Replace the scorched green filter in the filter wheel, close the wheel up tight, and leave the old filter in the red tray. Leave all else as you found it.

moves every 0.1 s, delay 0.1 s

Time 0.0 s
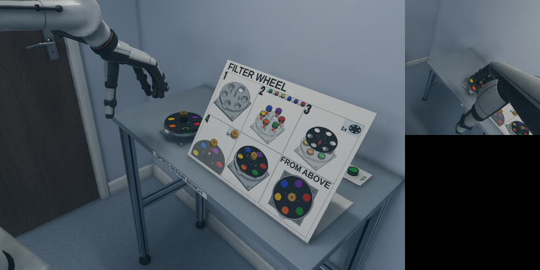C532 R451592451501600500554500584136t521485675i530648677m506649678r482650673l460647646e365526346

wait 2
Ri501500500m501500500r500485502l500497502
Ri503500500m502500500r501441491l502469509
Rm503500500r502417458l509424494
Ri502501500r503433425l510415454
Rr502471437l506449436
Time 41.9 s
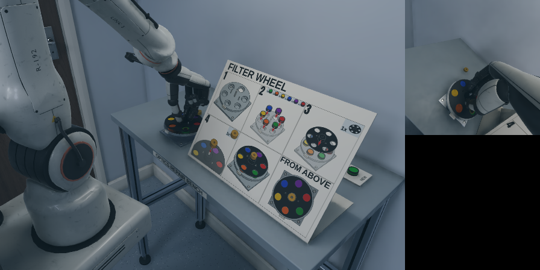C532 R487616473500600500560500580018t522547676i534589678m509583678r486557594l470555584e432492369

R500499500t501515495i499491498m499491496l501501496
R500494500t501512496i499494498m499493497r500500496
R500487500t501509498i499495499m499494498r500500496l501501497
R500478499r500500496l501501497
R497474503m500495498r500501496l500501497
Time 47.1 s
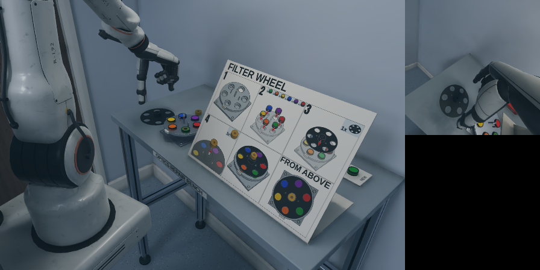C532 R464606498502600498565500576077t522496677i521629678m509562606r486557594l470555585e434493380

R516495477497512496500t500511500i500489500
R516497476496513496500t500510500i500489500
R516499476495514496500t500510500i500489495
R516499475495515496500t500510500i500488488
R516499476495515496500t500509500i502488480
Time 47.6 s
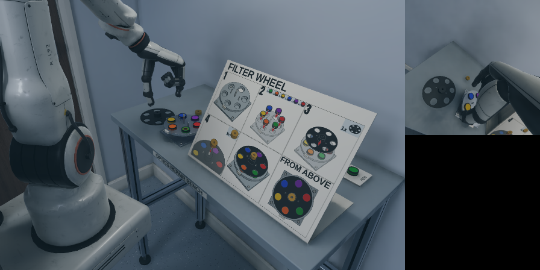C532 R473605485506599491582500557051t521513677i521609672m509562606r486557594l470555585e433492376

R517500476494515497500t500508497i502490484
R517500476494515497500t500509492i502490492
R517500476494514497500t501511484i501497498
R516501476494514498500t502510481i501495500
R517502476494513498500t501511486
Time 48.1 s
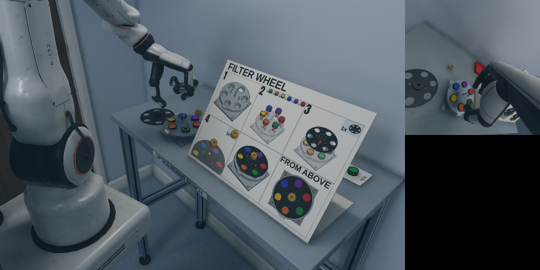C532 R482605470506598480595500531025t523531658i524595657m509562605r486557594l470555585e434492378

R517503476494512498500t501510494
R516504477495510498500t499500502i500497499m500500499r500500499l500500499
R513508482496507499500t500496500i499500500m500501500r499500500l500500501
R509510487497505499500t501498499i500501500r499500500l500500501
R504507493t501502498i500501500m500500501
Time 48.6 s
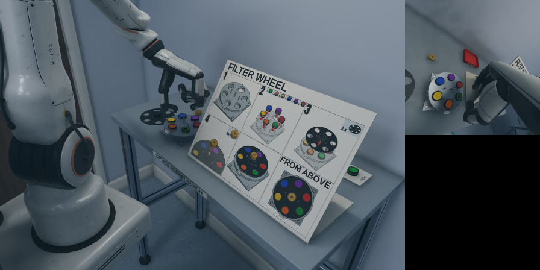C532 R489608461504596473599500517022t523534655i524593657m509562605r485557594l470555585e435493381

Rt500504499i500499500
Rt500506498i500495498m500500498r501500498l501500498
Rt501504500i499500500m499500500r501500500l501500500
R500501500t500503499i500498499m500500499r500500499l500500499
R500506500t500500501i499502501m500500501r500500501l500500501
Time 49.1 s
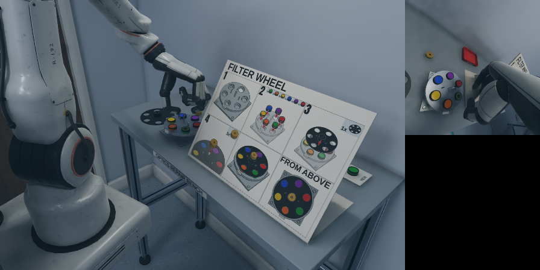C532 R489609460505596473599500516014t524541654i524592656m509562604r486557593l470555584e435493381

R500512499
R500517499i500502501
R501520499
R501521499
R500518499
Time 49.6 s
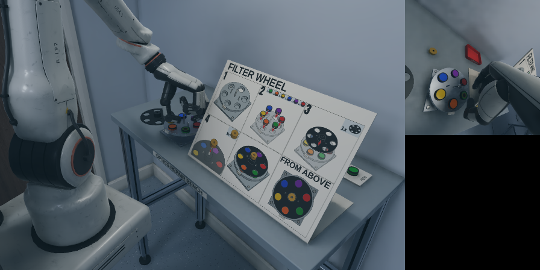C532 R489618460505596472599500516016t524540655i524594657m509562605r486557594l470555585e437494387

R500514499
R500509499t500504500i500496500
R500504499t500506500i500495500
R500501499i500494500
Ri501494500
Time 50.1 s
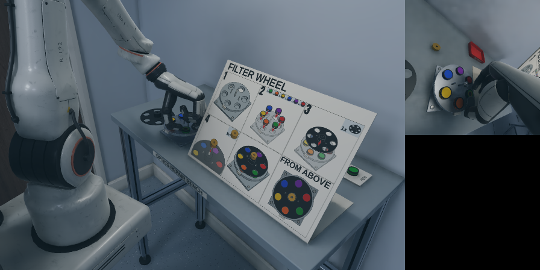C532 R489623460505596472599500516010t524544655i525589657m509562605r486557594l470555585e437495390

Rt501497500i501494500
Ri501494499
Rt500500499i500499499
Rt500504498i500498498m500500499r500500499l500500499
Rt500505498i500497498m500500496r500500496l501500496
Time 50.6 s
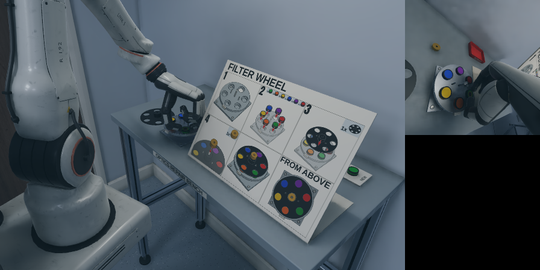C532 R489623460505596472599500516008t524543654i526584656m509562605r486557594l470555585e437495390

Rt500505499i500496499m500500495
Rm500500495r500500496l501501496
R500498499m500500496r500500496l501501496
R500493499t501505498i501495498m500500496r500500496
R500485500t501506498i501494497m500500496r500501496l500501497
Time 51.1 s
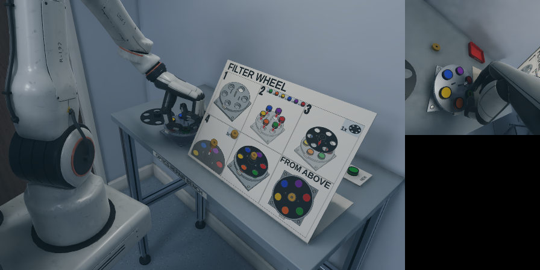C532 R489622460505596472599500516008t524544655i525584657m509562597r486557587l470556578e437494389

R500473500m500500496r500501496l500501497
R502467505500501500500m500500496r499501496l500501497
R507469524500504500500t500507498i501493497m500500496r499501496l500501497
R514479541499506501500t500508497i501492496m500501497
R523490549499507501500t501509497i502491496m500502498r500502498l500501498
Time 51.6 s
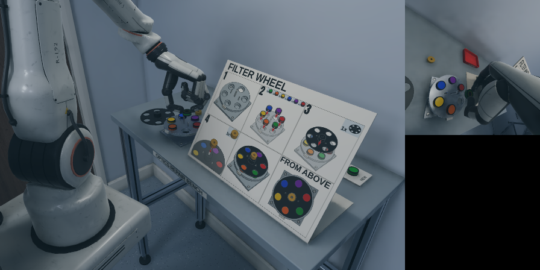C532 R493607473502596472600500510008t524544655i525584657m509563590r486558581l469558573e437495391

R532498544500508500500t501510496m500502498l500501499
R545501529500509499500r500502499
R555501514500510499500r499502499
R560500502501510500500
R562500494501510499500
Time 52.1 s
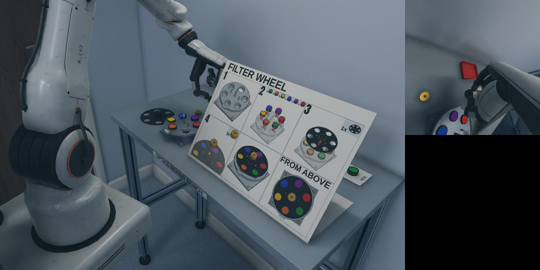C532 R516607484497596471600501494009t524544655i526584657m509564589r485561579l469559572e449504411

R562500490501510499500
R558502489501510499500
R558508488501510498500
R553516488501508498500
R542527490500507499500
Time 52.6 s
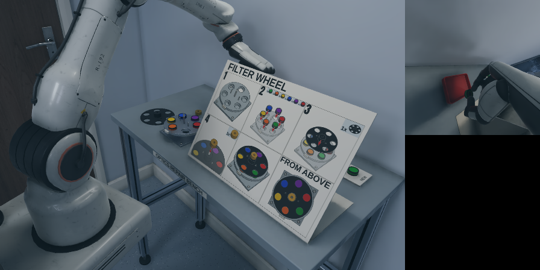C532 R548610479492596473597501475009t524544655i526584657m509564589r485561579l469559572e465514418

R526533494500505499500
R512531497500503498500
R504523498
R500512498
hold
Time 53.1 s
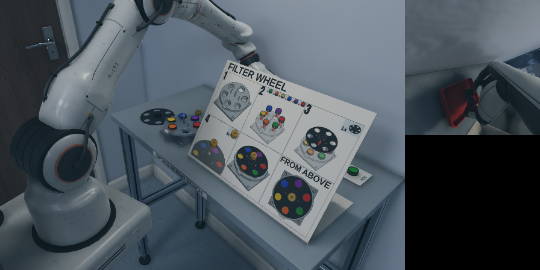C532 R555624477491596473595501470009t524544655i526584657m509564589r485561579l469559572e472521423

hold
hold
R500500500
R499502500
R498504499
R498505499
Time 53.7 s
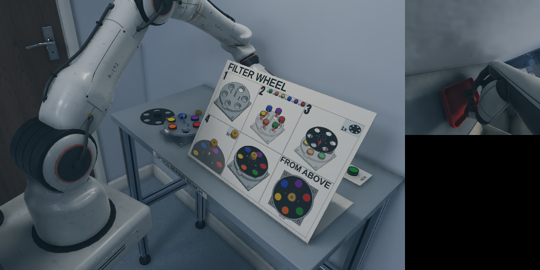C532 R555625477492596473595500470009t524544655i526584657m509564589r485561579l469559572e472522423

R498505499
R499505499
R499505499
R500505499
R500505499
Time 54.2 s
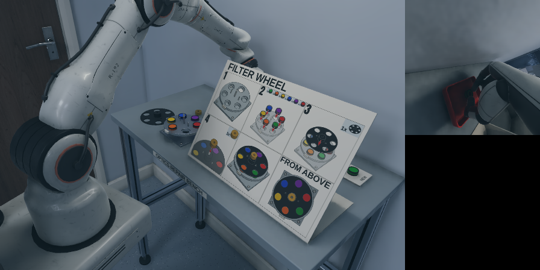C532 R554628477492596473595500470009t524544655i526584657m509564589r485561579l469559572e472523423

R500504499
R499504499
R499503499
R500499499
hold
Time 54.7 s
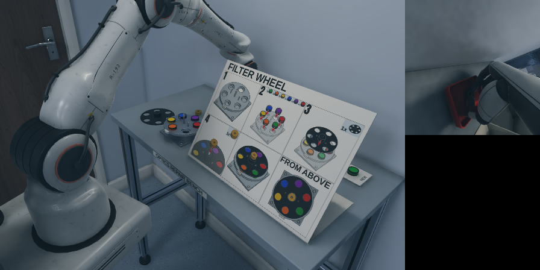C532 R555630477492596473595500470009t524544655i526584657m509564589r485561579l469559572e472523424

hold
R499499499
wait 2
Rt500509497
R499500499t500504498i500496498
Rt500499500i500501500
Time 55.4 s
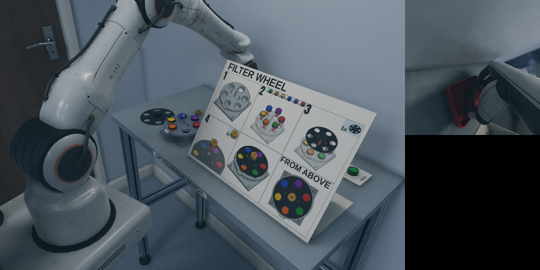C532 R554630477492596473595500470009t524544655i526584657m509564589r485561579l469559572e472523424

R500499499
R500498499t500498500i500502500
R500496499t500497500i500503500
R500487500t500494500i499508500m500498506r500500504l501497503
R501479498t499493500i498511500m500497510r500498505l500498504
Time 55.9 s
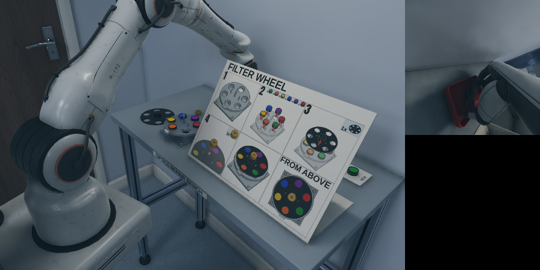C532 R554629477492596473595500470013t524541655i525587657m509564589r485561580l469559572e472522423

R510476486t500496500m500497511r500497510l501498508
R521479473500501500500i499504499m500500509l501500505
R532486461m500501506r500500505l501500503
R538493453m500501504r500500503l500500502
R540497449r500500503l500500502
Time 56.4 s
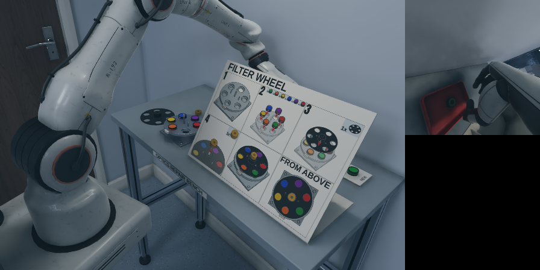C532 R567619462491596474595500469022t524536655i524597656m509562604r486558591l469557581e475517414

R541498448l500500502
R540499450l501500502
R540500450r500499501
R540500450500500499500l501499501
R538500451
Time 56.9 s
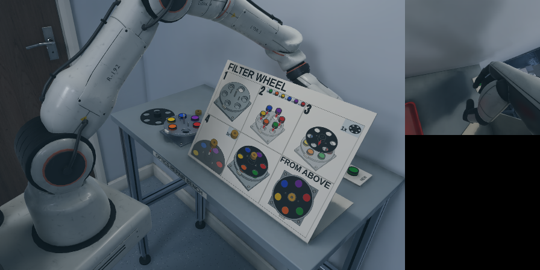C532 R590619434490596474595501469022t524536655i524597656m509562605r486557594l470556584e484517403

R535501456l500499501
R529503464
R520507475
R511509485l501500500
R504506494
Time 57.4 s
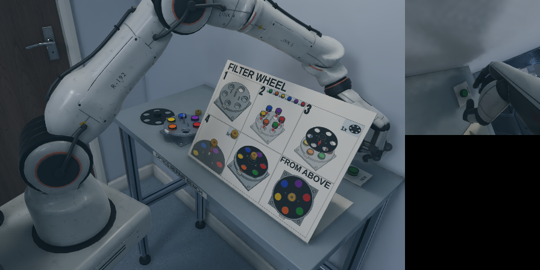C532 R604622417490596474595501469022t524536655i524597656m509562605r486557594l469555585e491520397

R500501499
hold
hold
hold
hold
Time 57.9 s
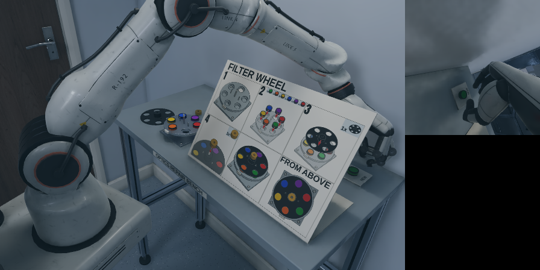C532 R605623417491596473595500469022t524536655i524597656m509562605r486557594l470555584e491520397

hold
R498499500
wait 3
R500504500t500502499i500499500
R501509500t500505498i501496499m500500498r500501498l500500498
R500513500t500502500i500499500m499500500r500501500l501500500
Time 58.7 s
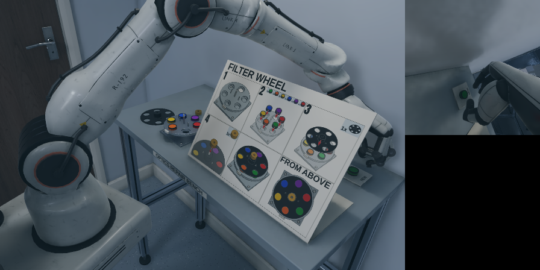C532 R605626417491596473595500469017t524539654i524595656m509562604r486557593l470555583e492521398

R500512499t500504499i501497499m500500498r500501498l500500498
R499510499t500498501i500501501m500500501r500500501l500500501
R499507499t500500501i500498501
R499503500t500503501i500496501m500500502
R499501500i500495500
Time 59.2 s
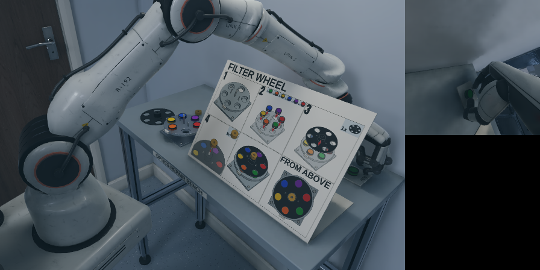C532 R605630417491596473595500469014t524541655i525592657m509561605r486557594l470555584e494523398

Rt500504500i500495500
Rt500503500i501495500
Ri501495500
Rt500498499i500499499
Rt500500498i500498498m500500499r500500499l501500499
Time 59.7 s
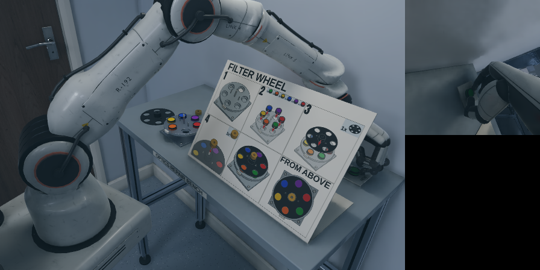C532 R605630417491596473595500469010t524543655i525587657m509561605r486557594l470555584e494523399

Rt501504497i501495497m500500496r500500496l501501497
Rt501507497i501492497m500499495l501501496
Rt500503500i500497500m500500495r500500496l501501496
Rm500500495r500500496l500501497
Rt500504499i500497499m500500496r500500496l500500497
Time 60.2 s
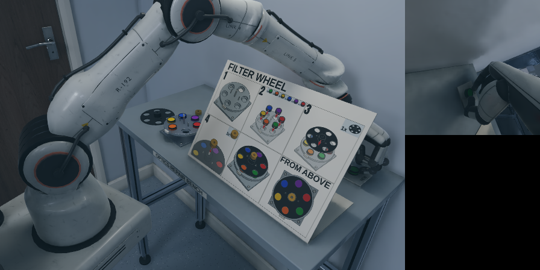C532 R605630417492596474595500469007t524545654i525585656m509561598r486557588l470557579e493523399

R499499499t501505499i501496499m500500496r500501496l500501497
R499494499i501495499m500501497r500501497l500501497
R498487500t501506498i501494498m500501497r500501497
R496478503t500507498i501493497m500501498r499502498
R491472508t500508498i501492497m500501498r499502498l500501499
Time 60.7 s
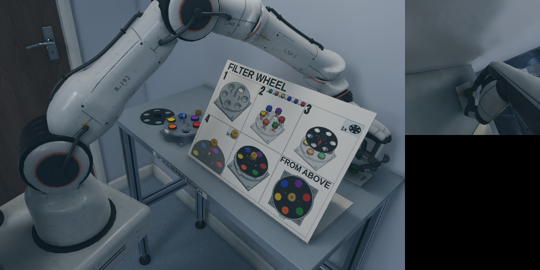C532 R605625417492596474595500469006t525545654i525584657m509562593r486559583l469558575e492521398

R481471519
R471475529t501508497m500501497r500501497l500501498
R463480537t501509496i502491495r500501497
R458487541
R455492544
